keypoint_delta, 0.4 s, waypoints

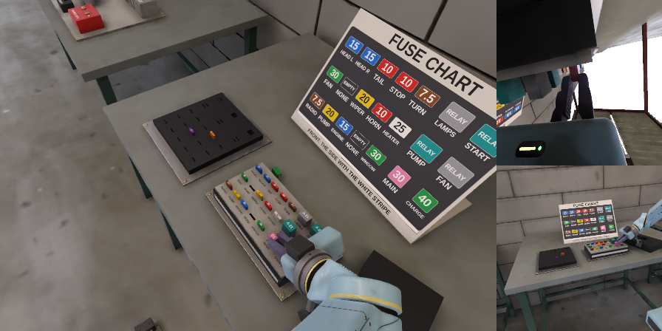R 58 520 246, -48 52 71, -83 -1 -56, 10. Base. Camera 585, 1 78 63, 100 -2 0

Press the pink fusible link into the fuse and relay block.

R500513500492501495507501505 B500500500
